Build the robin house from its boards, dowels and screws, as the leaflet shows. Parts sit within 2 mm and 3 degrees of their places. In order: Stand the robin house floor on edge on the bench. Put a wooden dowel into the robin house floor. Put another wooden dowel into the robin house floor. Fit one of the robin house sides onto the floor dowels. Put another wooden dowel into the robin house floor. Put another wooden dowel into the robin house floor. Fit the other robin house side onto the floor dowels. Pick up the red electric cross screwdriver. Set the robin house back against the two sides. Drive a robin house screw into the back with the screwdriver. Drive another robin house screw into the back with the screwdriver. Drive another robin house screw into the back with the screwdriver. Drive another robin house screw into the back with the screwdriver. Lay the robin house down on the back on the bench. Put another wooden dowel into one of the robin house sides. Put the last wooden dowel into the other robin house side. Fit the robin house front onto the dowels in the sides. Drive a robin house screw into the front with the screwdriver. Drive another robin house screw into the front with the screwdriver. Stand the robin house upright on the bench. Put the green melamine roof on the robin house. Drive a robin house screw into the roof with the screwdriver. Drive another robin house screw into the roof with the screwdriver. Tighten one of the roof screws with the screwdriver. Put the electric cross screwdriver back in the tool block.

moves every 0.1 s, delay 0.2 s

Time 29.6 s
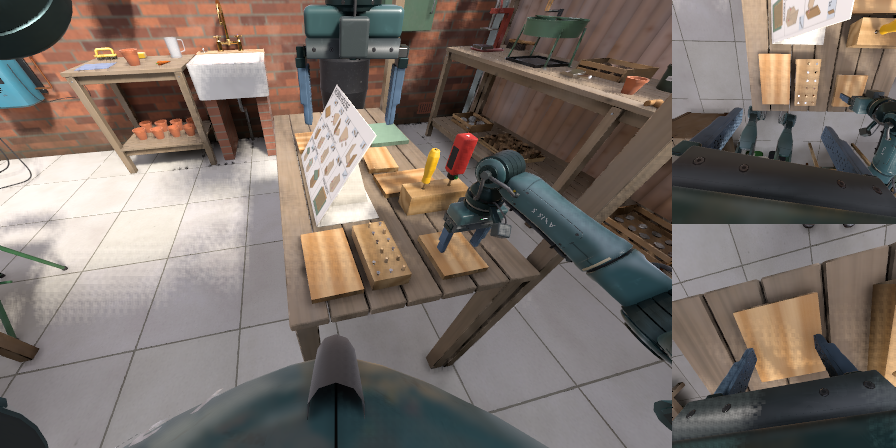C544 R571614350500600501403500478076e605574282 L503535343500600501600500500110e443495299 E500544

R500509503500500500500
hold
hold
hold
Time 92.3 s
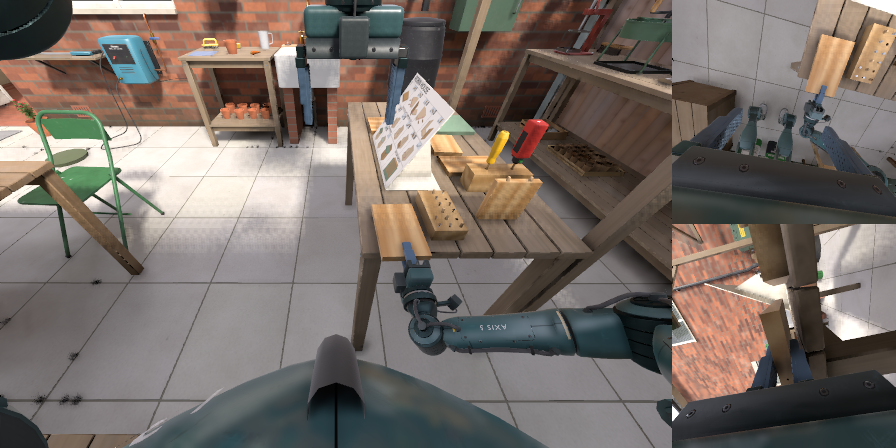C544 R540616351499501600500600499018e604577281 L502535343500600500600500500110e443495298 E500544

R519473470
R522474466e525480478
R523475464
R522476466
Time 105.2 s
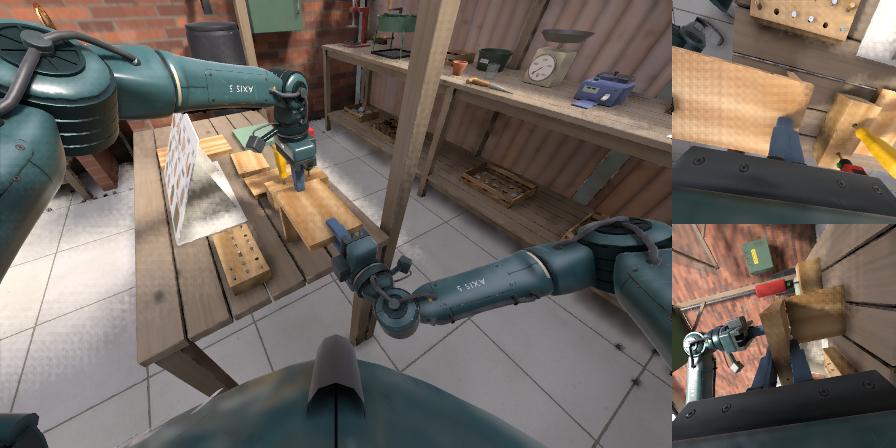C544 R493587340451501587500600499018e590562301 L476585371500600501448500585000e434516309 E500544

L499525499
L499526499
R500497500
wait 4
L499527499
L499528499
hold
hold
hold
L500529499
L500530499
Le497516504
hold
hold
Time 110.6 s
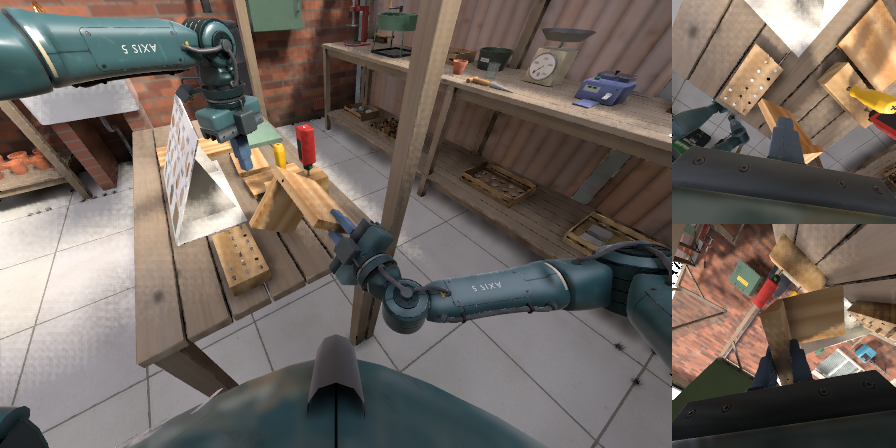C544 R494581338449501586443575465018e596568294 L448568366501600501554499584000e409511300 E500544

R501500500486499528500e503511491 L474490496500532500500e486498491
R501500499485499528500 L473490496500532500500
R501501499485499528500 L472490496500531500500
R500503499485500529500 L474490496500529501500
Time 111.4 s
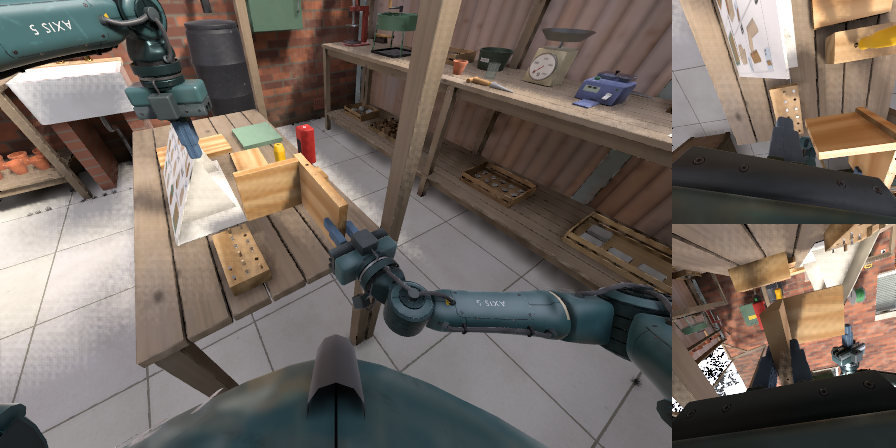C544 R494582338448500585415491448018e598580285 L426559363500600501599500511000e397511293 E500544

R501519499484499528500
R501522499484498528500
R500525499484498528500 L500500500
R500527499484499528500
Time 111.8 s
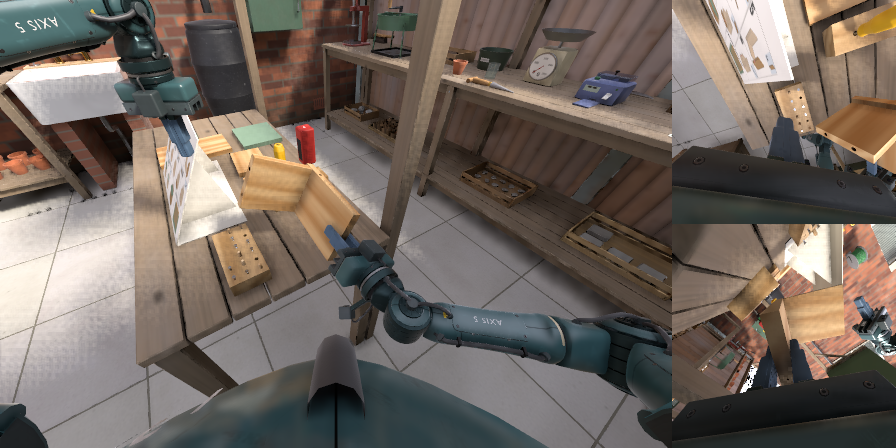C544 R494589338447499585429447454018e597588277 L423558362500600500600500500000e395511292 E500544

R501527499484499528500e494516480
R501527498484499527500e494515481
R501526498484499527500e493515480
R500525499485499526500e492515480
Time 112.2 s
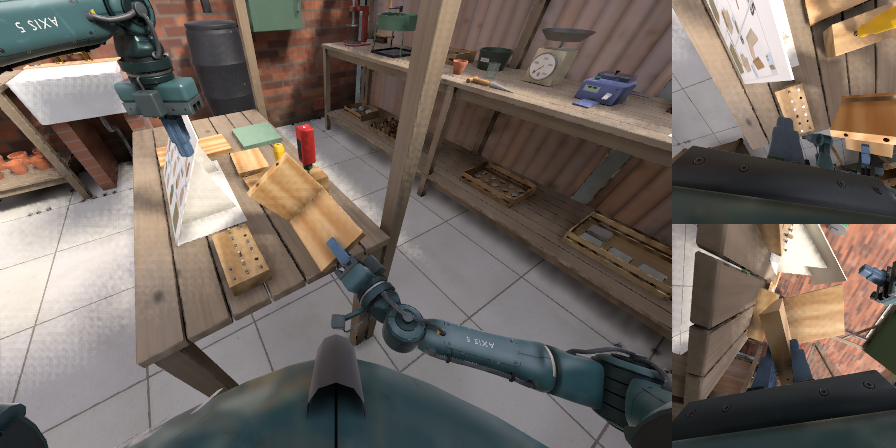C544 R494600338445498584458414471018e596596268 L423558363500600500600500500000e396511292 E500544

R500522499487499523500e492512483
R500516499490499517500e494508488
R501509499494500511500e497505492
R500502500498500505500e498502496
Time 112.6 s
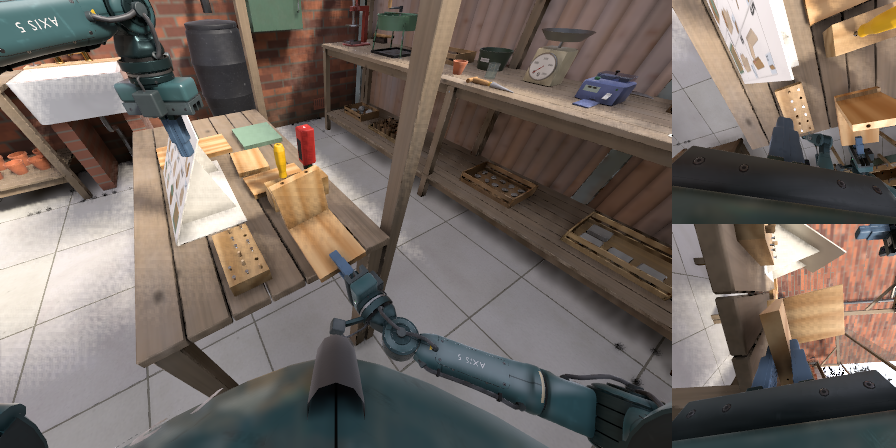C544 R494611337445498583492401492018e593602260 L423558363500600500600500500000e396511292 E500544

hold
R500498500
R500499500502500501500
hold
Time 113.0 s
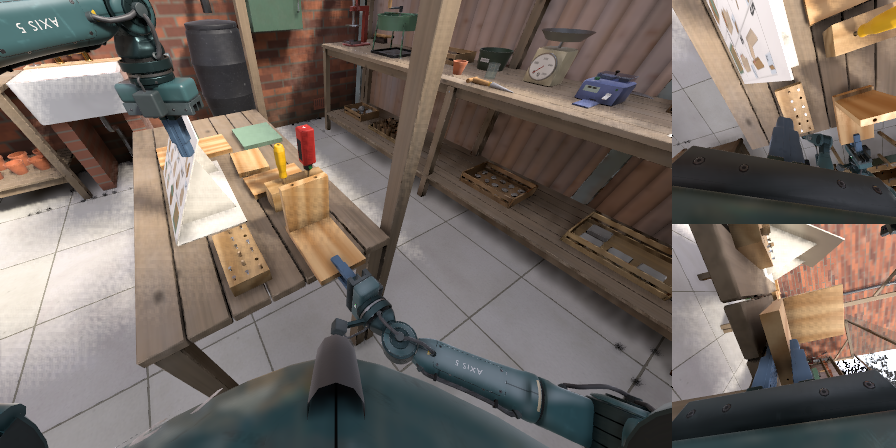C544 R494613337444499583501400499018e592603258 L423558363500600500600500500000e396512292 E500544

hold
hold
hold
hold
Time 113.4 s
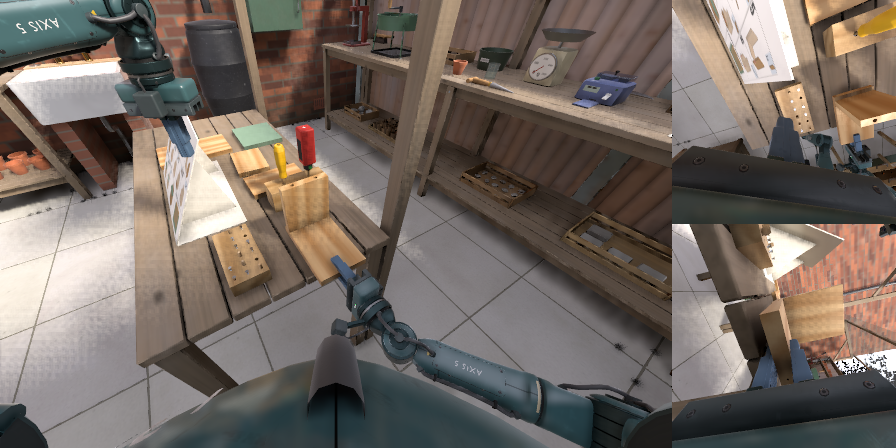C544 R494614337444498583501400498018e592603258 L423558363500600500600500500000e395512292 E500544

R500497500
R500496500
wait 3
R500501500
R500504500
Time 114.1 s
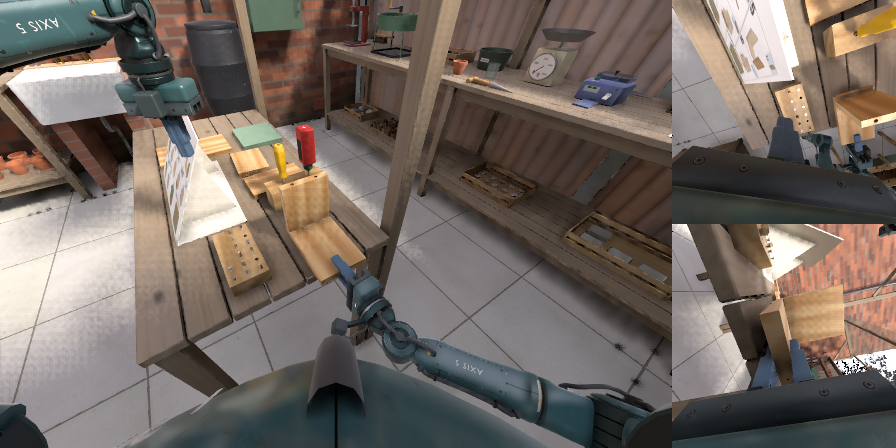C544 R495613337444498583501400498018e592603258 L423558363500600500600500500000e395512292 E500544

R499508500
R499509500500500500500
R500508500
R500506500
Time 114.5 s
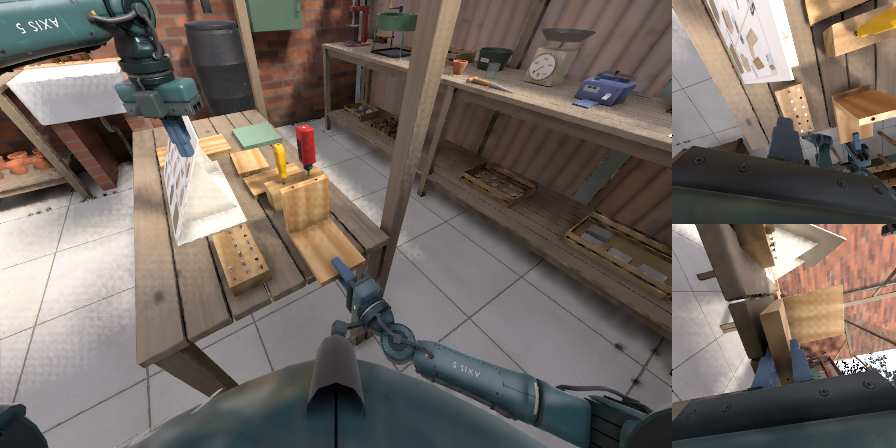C544 R494616337444498583501400498018e591603257 L423558363500600500600500500000e395512292 E500544

hold
hold
hold
R500500500
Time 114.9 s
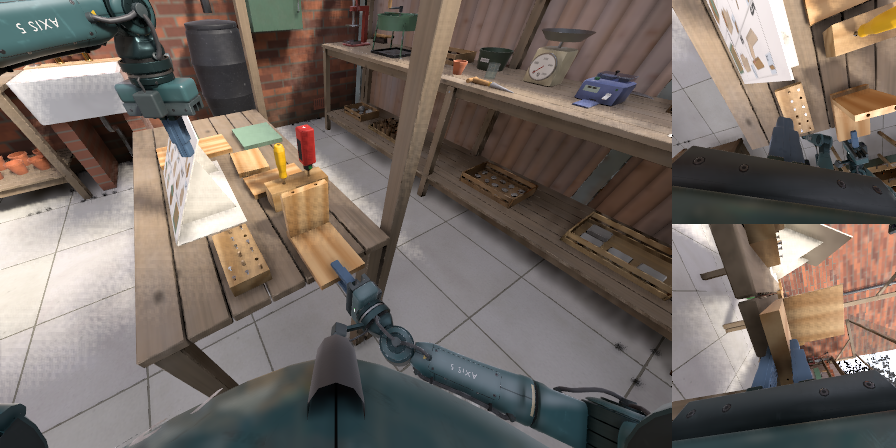C544 R494618337444499583501400500018e590604257 L423558363500600500600500500000e396512292 E500544

R500504500
R500507499500500500500
R500507499
R500505499
R500506500
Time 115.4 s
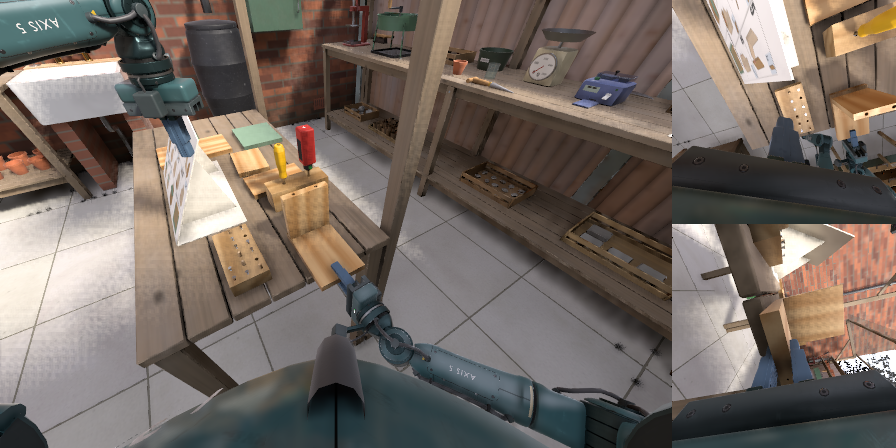C544 R494620337444500583500400500018e590604257 L423558363500600500600500500000e395512292 E500544

hold
hold
hold
R500502499500500500500 L503504498
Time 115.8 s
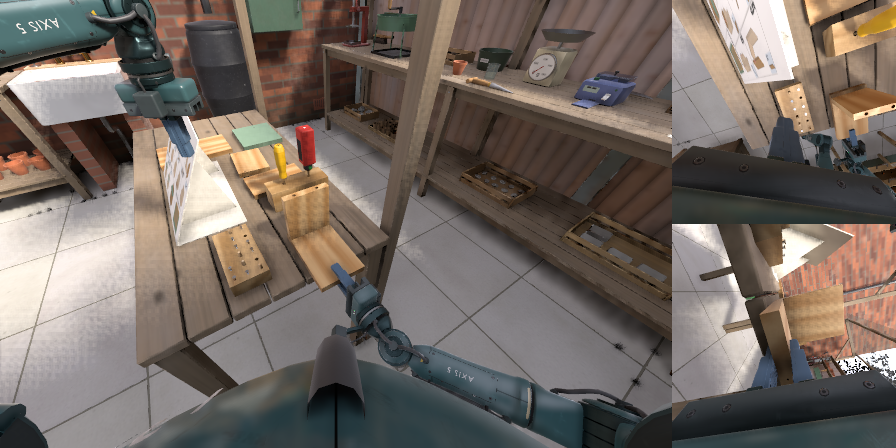C544 R494621338444498583502400499018e589605257 L423558363500600501600500500000e395512292 E500544

R500500499500500500527 L507510494500500500524
L513519488
L518526483
R503500496 L523532478499500499500e493504496
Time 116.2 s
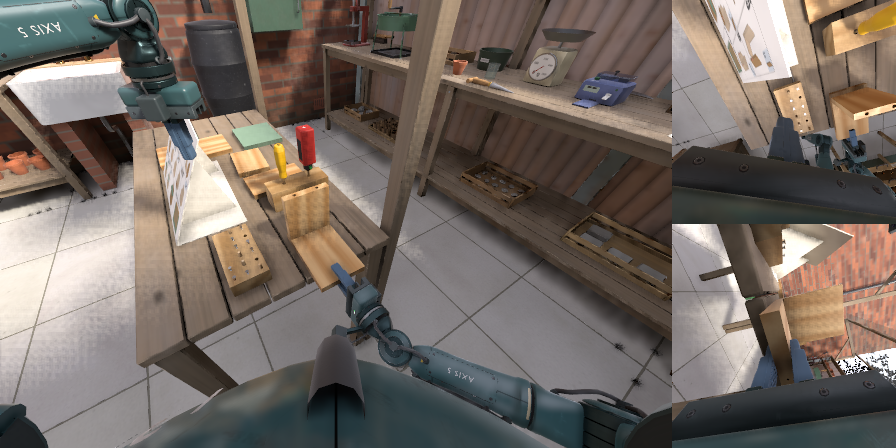C544 R494621337444498583502400499023e589605257 L424560361500600501600500500000e395512292 E500544

R507500491 L526536476e494506497
R511501484 L528538475
R515500478 L528539474
R516500475 L527539474
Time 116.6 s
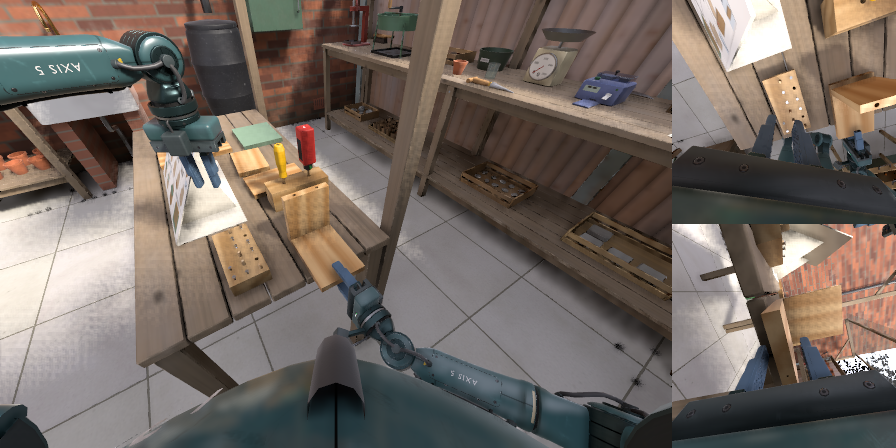C544 R496621335444498583502400499045e591604255 L433573353500600500600500500024e391514290 E500544

R515498477501499498500 L527539474
R510489481506492490500 L527539475
R506480486512485482500 L525537477e509509510
R502475492516483478500 L521533482e509509510
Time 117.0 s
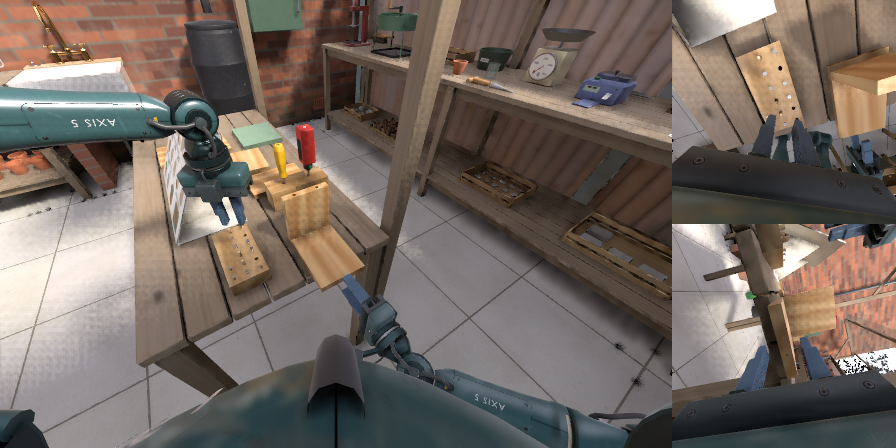C544 R502620326444499583501400499045e598601249 L445589343500600500600500500024e391519292 E500544

R499475496517483478500 L515528487e507509508
R498474498517483478500 L508520492e504507505
R499474498518483478500 L504512496499500500500
R499474497519484479500 L502505499
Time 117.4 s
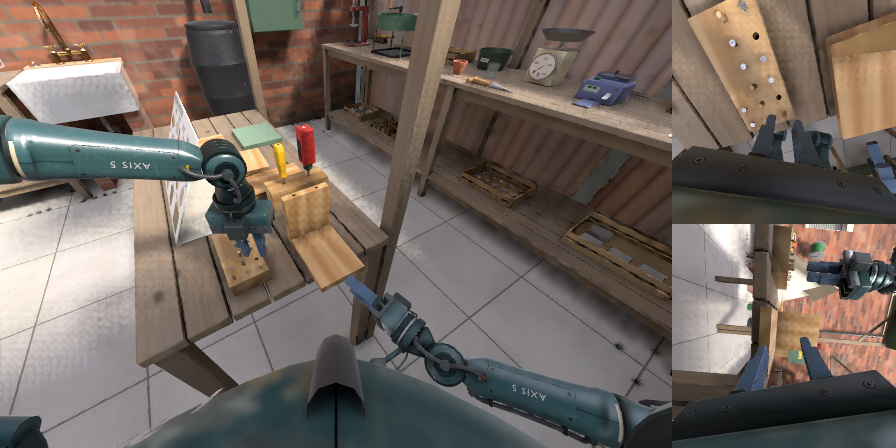C544 R503612321427502569475406476045e609591253 L454604335500600500600500500024e394523296 E500544

R499474497520484480500
R499474498521484480500
R499474498522484481500
R499474498522484481500
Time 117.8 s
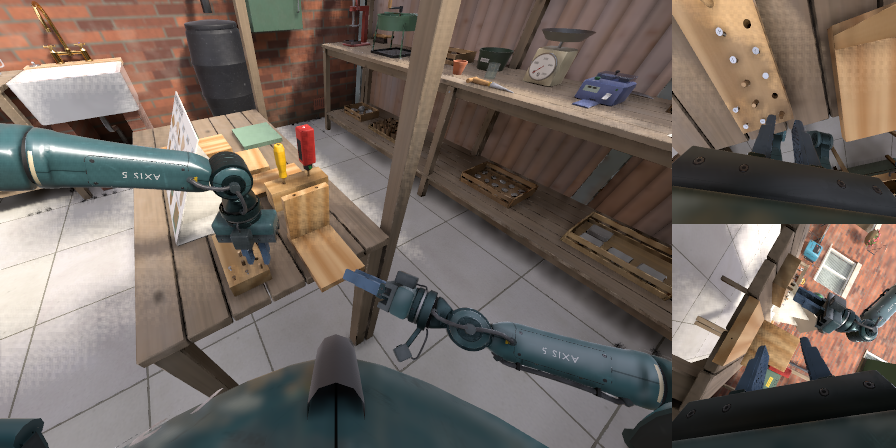C544 R503601320415510551458428444045e616579260 L455607334500600499600500500024e395525297 E500544

R500474498522484482500
R501473499523484482500
R500475498523484483500e504465512
R501475499524485483500e501472509
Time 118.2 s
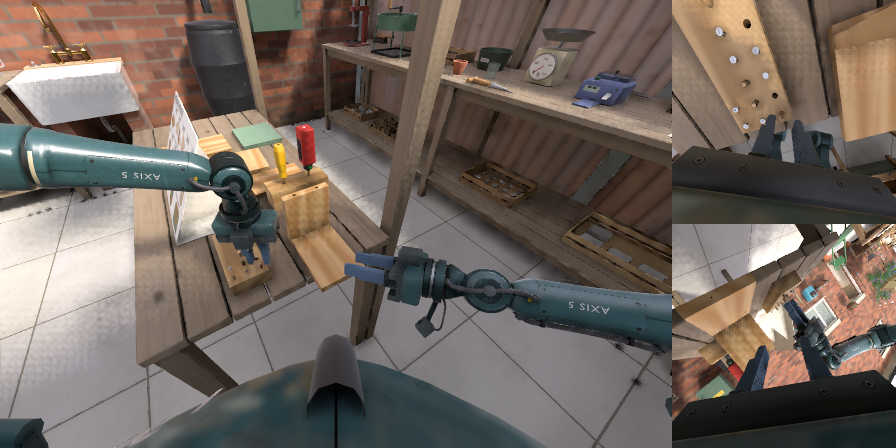C544 R503591319409520535459463416045e620561270 L455607334500600499600500500024e395524297 E500544

R500475498523484484500e501482505
R501476498523484484500
R501476498524483484500
R501477499524483484500
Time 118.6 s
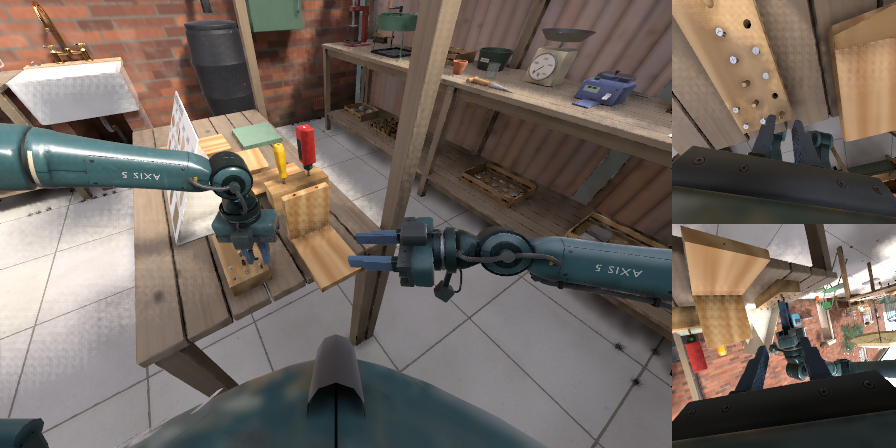C544 R504581318409533523476503403045e621550273 L455607334500600499600500500024e395524297 E500544

R502477499523483484500
R503477499522484483500
R503478499521484483500
R504479499521483483500
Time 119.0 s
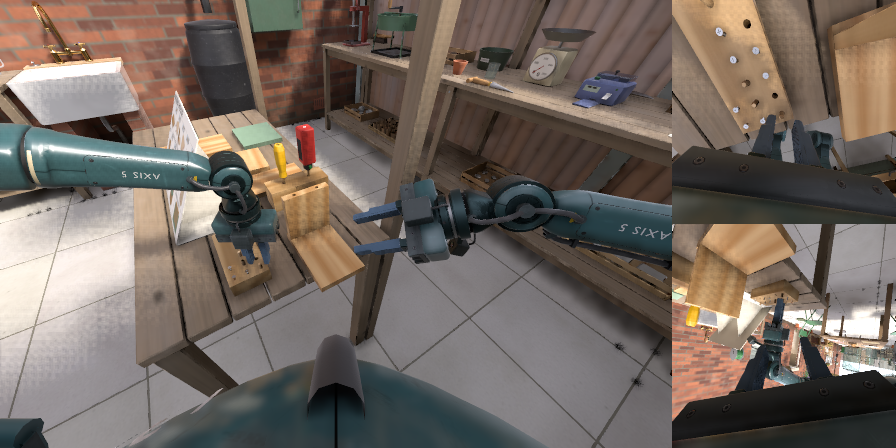C544 R505571317413547515505539408045e620544276 L455607334500600499600500500024e395524297 E500544

R507482498520482482500
R512484497519482480500e493477508
R518487497518482478500
R523492497515482477500
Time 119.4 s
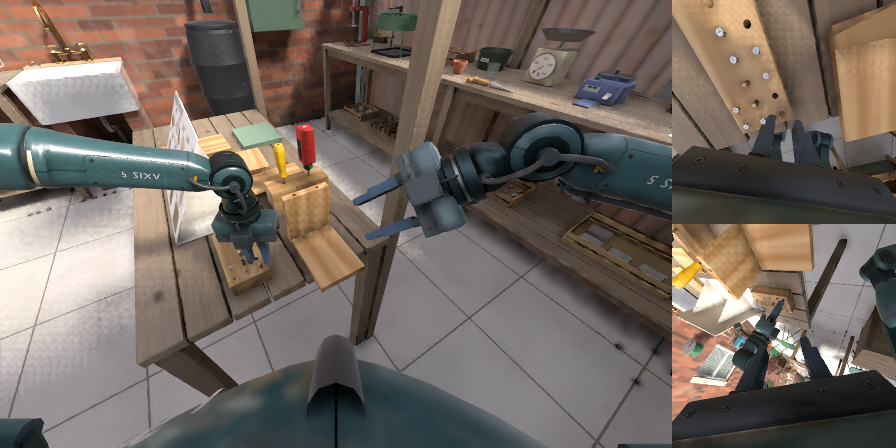C544 R507563317424564512538559429045e617537281 L455607334500600499600500500024e395524297 E500544

R528496496513483477500
R532497495510483476500
R536498494507482474500
R537498494503482473500
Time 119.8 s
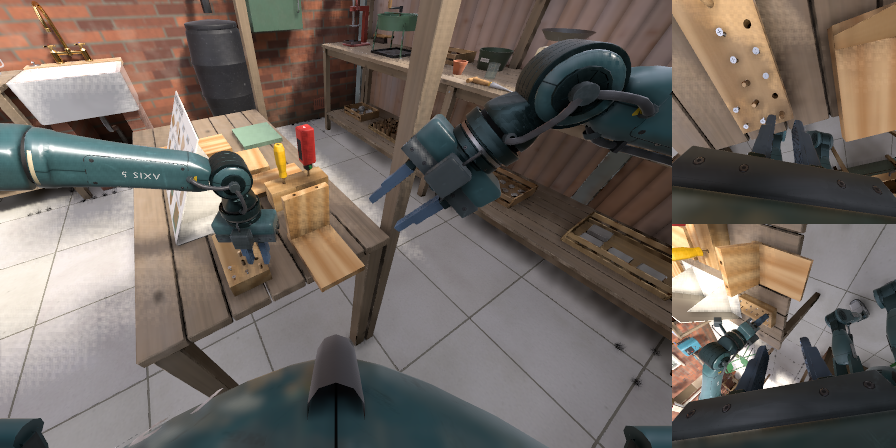C544 R516559316445583512572555458045e616528282 L455607334500600499600500500024e395524297 E500544

R538498493500482474500
R536498493497483476500e494485503
R532499494495486479500
R524499495495490485500
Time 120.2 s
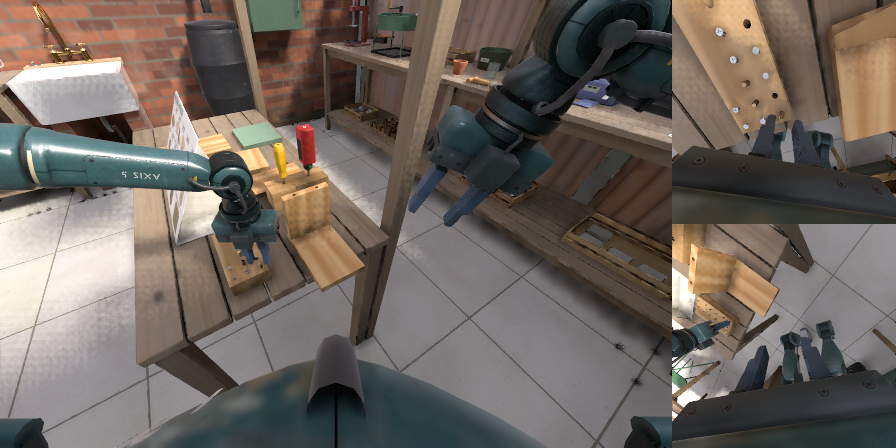C544 R532558313476597508596525484045e613523283 L455607334500600499600500500024e395524297 E500544

R515500496496493491500
R508500498498497495500
hold
hold
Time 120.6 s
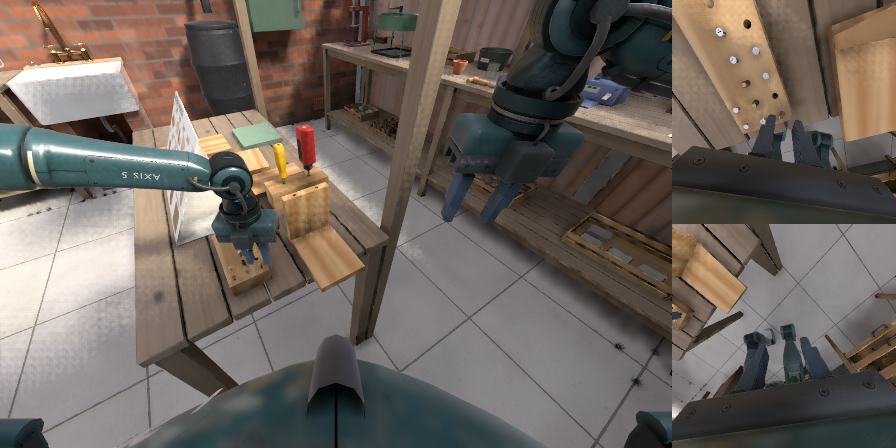C544 R543557311498600500600502499045e612520284 L455607334500600499600500500024e395525297 E500544

R500500500500500500500
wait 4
R500502500
hold
hold
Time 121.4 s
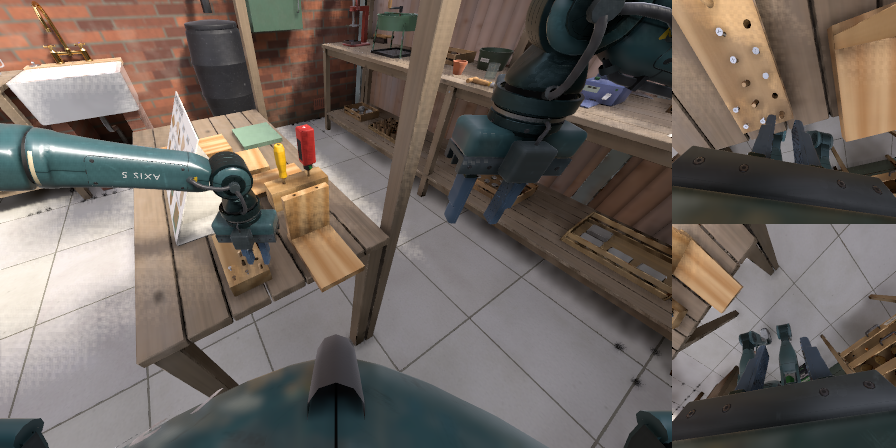C544 R543557311500600500600500500045e611519284 L455607334500600499600500500024e395525297 E500544

hold
L499501500500500500497
L499503501500500500496
L498506501
L498508501
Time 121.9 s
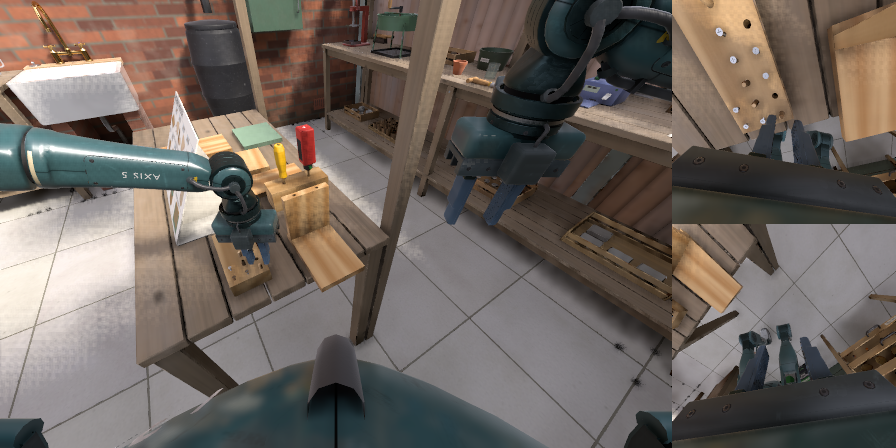C544 R543558311500600500600500500045e612520284 L455607334500600500600500500021e395525297 E500544

L498509501501500500500
L498509501
L499507500
L500504500
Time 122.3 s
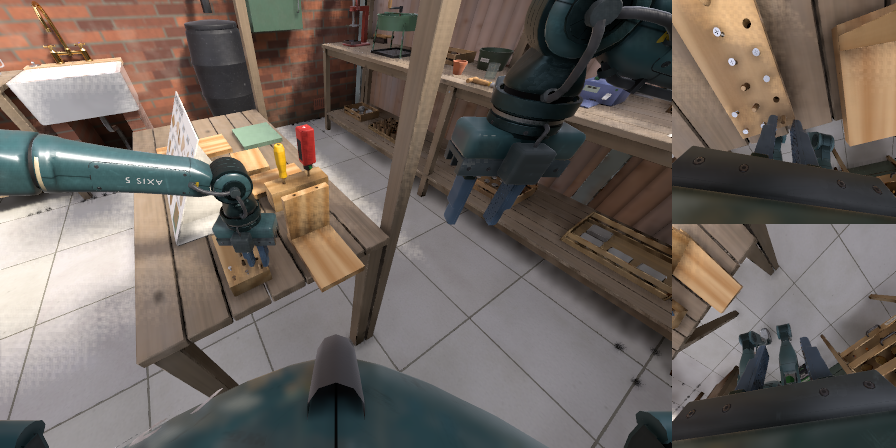C544 R543558311500600500600500500045e612520284 L454610334500600500600500500020e395526297 E500544

hold
hold
L500500500500500500480
hold
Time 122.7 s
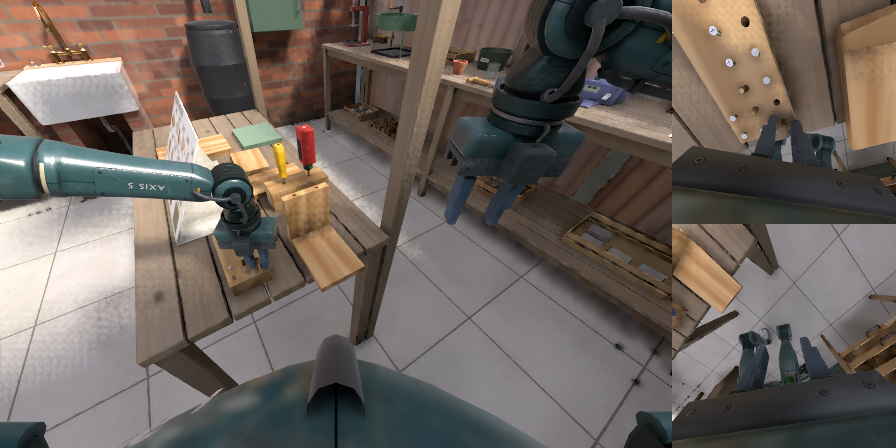C544 R543558311500600500600500500045e612520284 L454612334500600500600500500020e395527297 E500544

hold
hold
hold
hold
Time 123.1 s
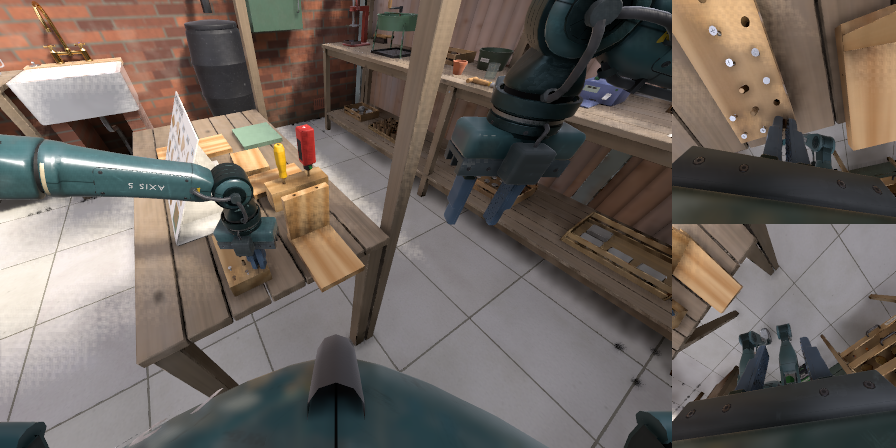C544 R543558311500600500600500500045e612520284 L454612334500600500600500500006e395527297 E500544

L500496500
L500491500
L500484500
L501478502
L505466509502503501500
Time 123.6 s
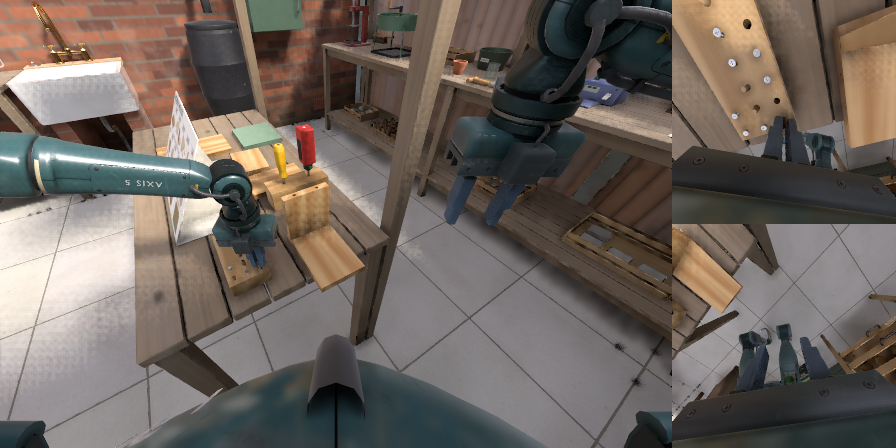C544 R543558311500600500600500500045e612520284 L454610334500600500600500500006e395526297 E500544

L511456518504507502500e512477502
L517453525505508503500
L521456529504508504500
L523461533503506503500
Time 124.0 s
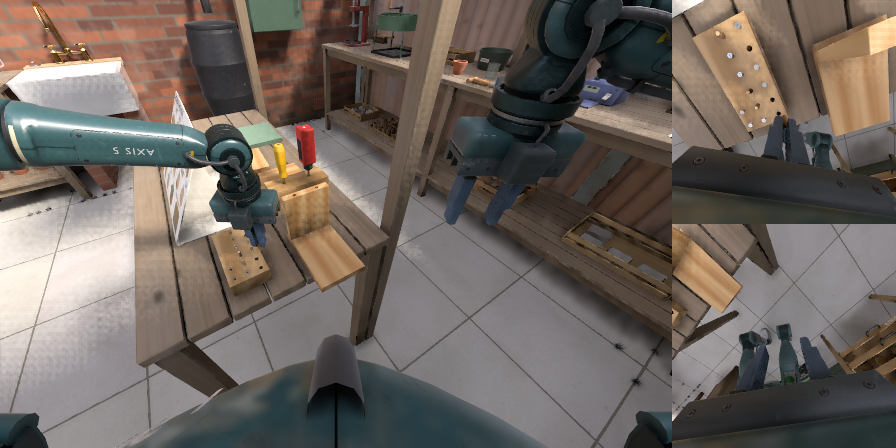C544 R543558311500600500600500500045e612520284 L457595339498600504600502494006e396520296 E500544

L526465536502503502500
L528469538501500501500
L530473539500498500500
L528482537498495498500
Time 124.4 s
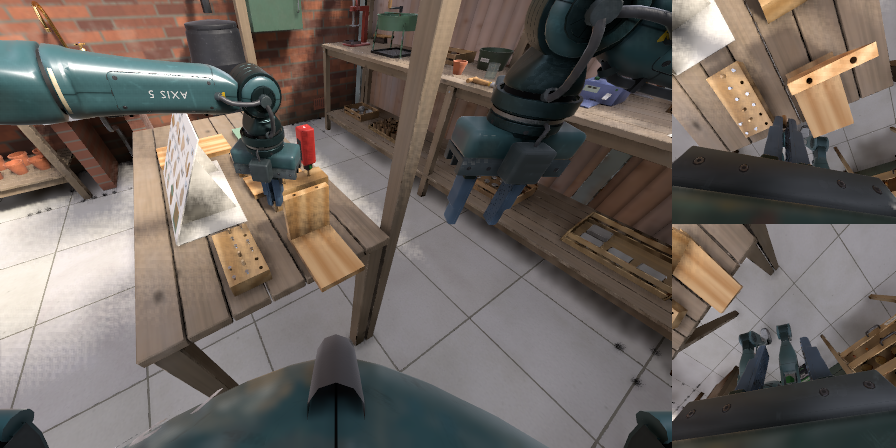C544 R543558311500600500600500500045e612520284 L467578353495600508599506487006e409514301 E500544

L527491535497493497500
L522502528496492496500
L517510520497493497500
L509512512498495498500
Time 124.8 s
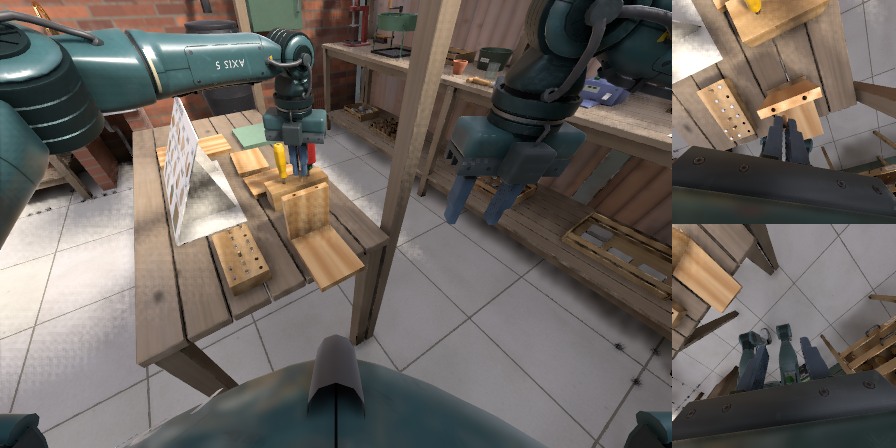C544 R543558311500600500600500500045e611520284 L479572368497600503600503494006e429516308 E500544

L504509506
L500504503500499499500
L500501501
hold
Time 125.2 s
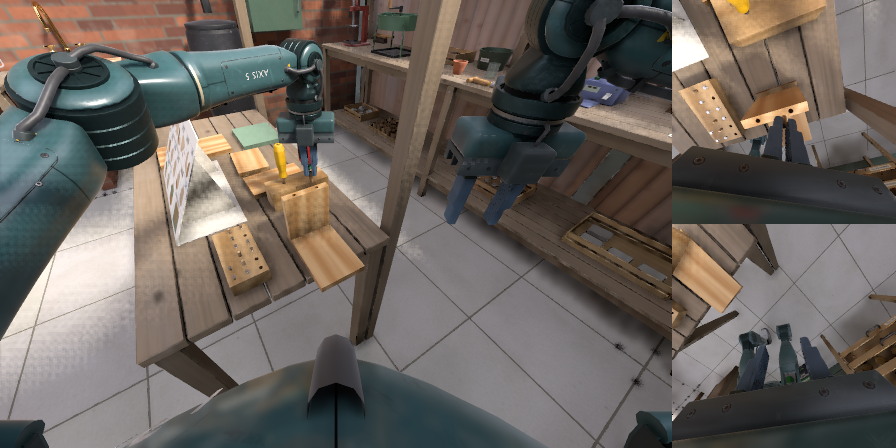C544 R543558311500600500600500500045e612520284 L483576372500600500600500500006e439521310 E500544

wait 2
L501501500
L502503501
L504505502
L504506502
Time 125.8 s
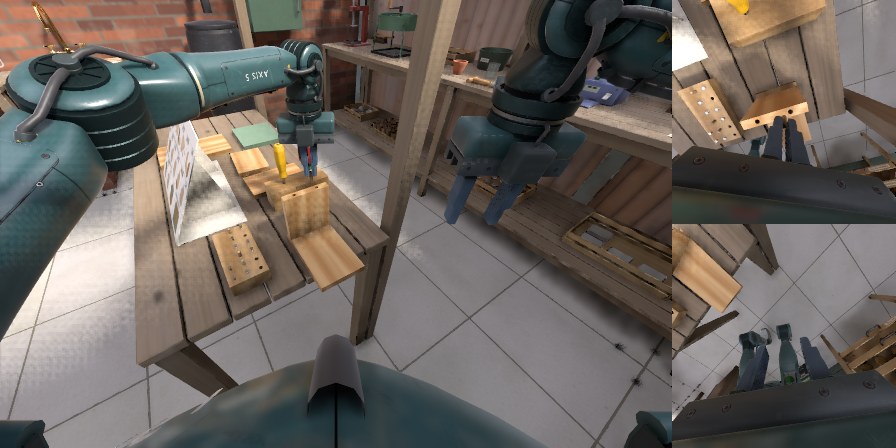C544 R543558311500600500600500500045e612520284 L483576372501600500600499500006e439522310 E500544

L504507502
L504507502
L503505501
L502503500
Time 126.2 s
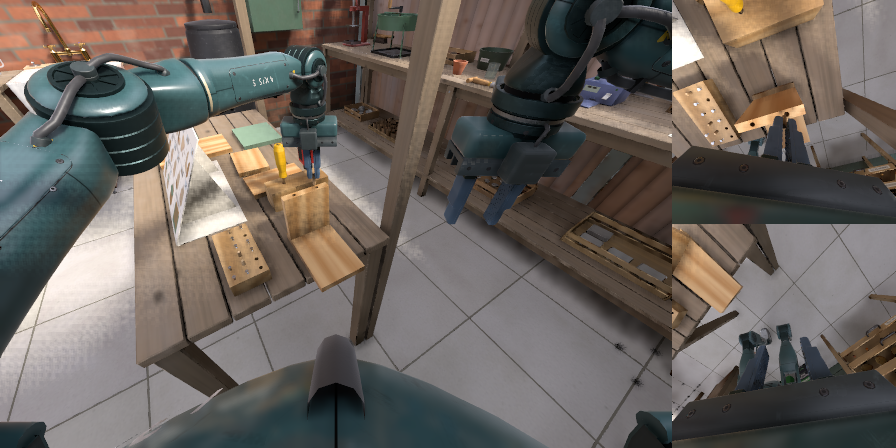C544 R543558311500600500600500500045e612520284 L485578373501600500600499500006e441523311 E500544

hold
hold
hold
L500502501
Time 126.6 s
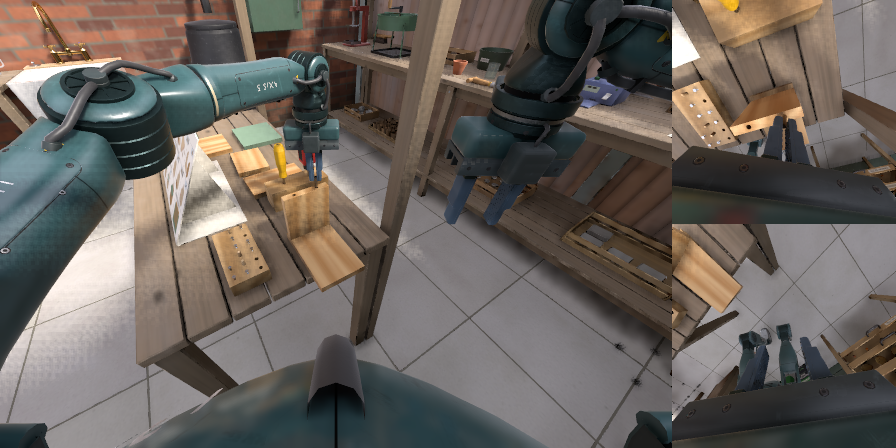C544 R543558311500600500600500500045e612520284 L485580373501600500600499500006e442524311 E500544

L500506501
L501509500
L500510500
L500510500
L500509501
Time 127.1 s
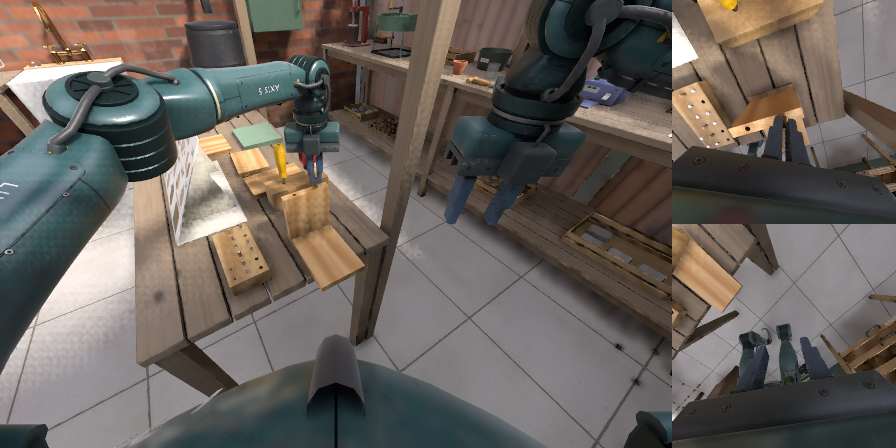C544 R543558311500600500600500500045e612520285 L486581373501600500600499500006e443525311 E500544

L500509501
L500510500
hold
L500508501
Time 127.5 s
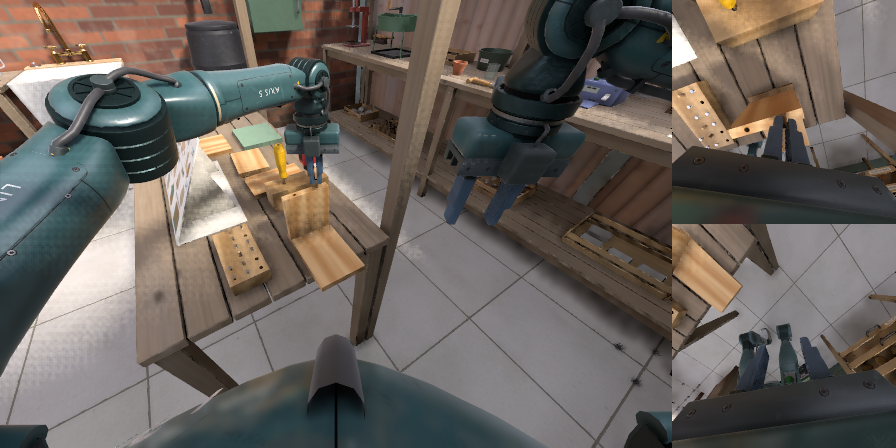C544 R543558311500600500600500500045e612520285 L486582374501600500600499500006e443526312 E500544

hold
hold
L500505500
L500503500500500500510
L500502500
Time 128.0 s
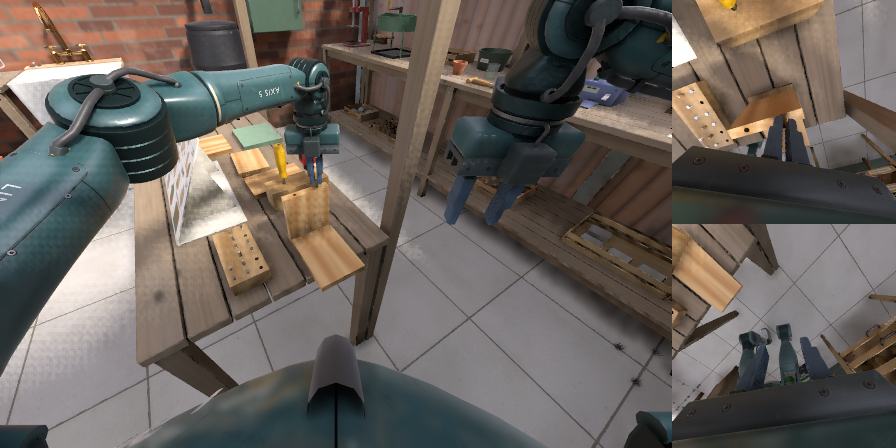C544 R543558311500600500600500500045e612520285 L486582374501600500600499500006e442526312 E500544

hold
hold
L500499500
L500494501
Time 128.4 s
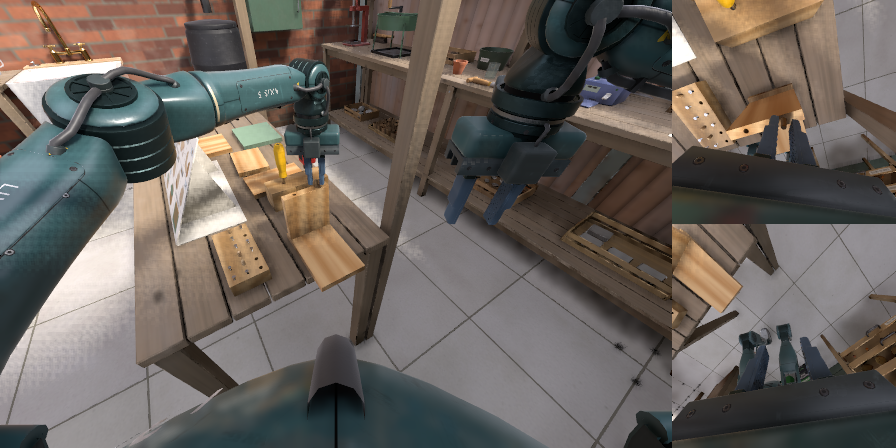C544 R543558311500600500600500500045e612520284 L486583373501600500600499500016e442526311 E500544

L500490500
L500491500
L500495500
hold
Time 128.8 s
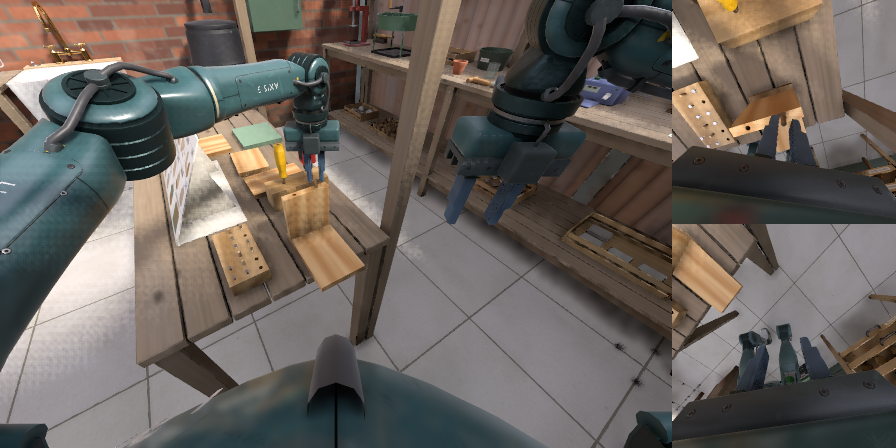C544 R543558311500600500600500500045e611520284 L486580373501600500600499500016e442525311 E500544

L500499500
L500499500500500500484
hold
hold
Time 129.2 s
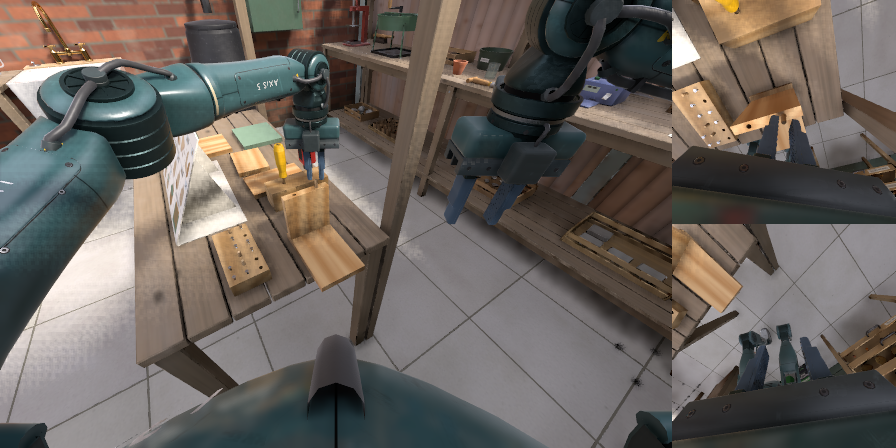C544 R543558311500600500600500500045e612520284 L486579373501600500600499500016e442524311 E500544

hold
hold
hold
L500503500
L500508500
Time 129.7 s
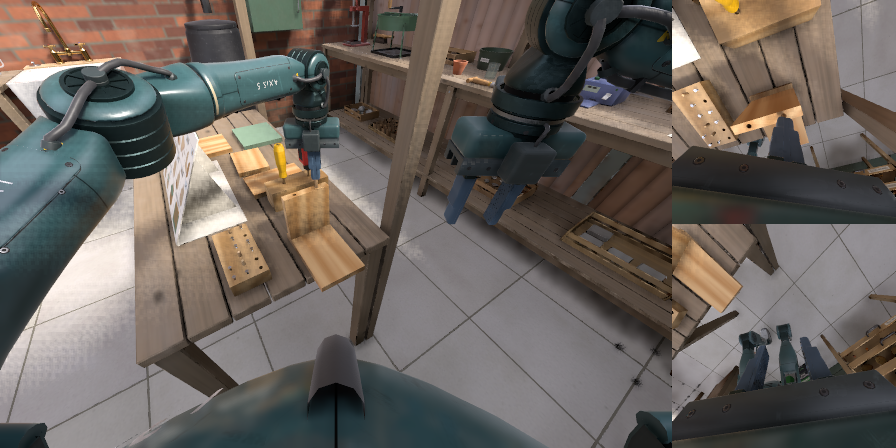C544 R543558311500600500600500500045e612520284 L486579373501600500600499500000e442524311 E500544

L500513500
L500516500
L500522500
L500524500
